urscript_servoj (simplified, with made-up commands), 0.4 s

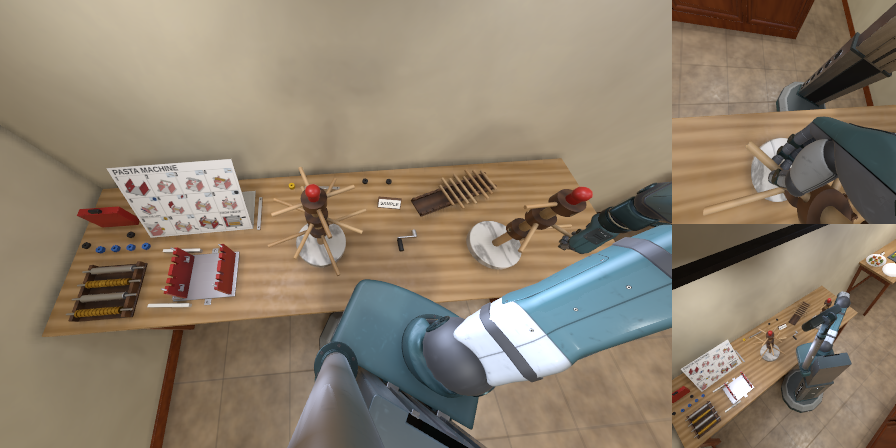R joints 33 38 92 50 164, 539 -313 1099, 58 -17 -80, -76 23 -61, 6, tips 16 36 124, 23 57 126, 6 57 125. Torso joints 807. Base. Camera -6 199 1737, 38 19 -90, 45 -89 0
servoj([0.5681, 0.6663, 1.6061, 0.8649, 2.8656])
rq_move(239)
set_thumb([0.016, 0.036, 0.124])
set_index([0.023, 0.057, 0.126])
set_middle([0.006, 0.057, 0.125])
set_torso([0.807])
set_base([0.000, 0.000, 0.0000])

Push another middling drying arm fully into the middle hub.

servoj([0.5621, 0.6685, 1.6057, 0.8679, 2.8771])
rq_move(255)
set_thumb([0.016, 0.059, 0.115])
set_index([0.021, 0.044, 0.121])
set_middle([0.005, 0.045, 0.119])
set_base([0.000, 0.000, 0.0003])
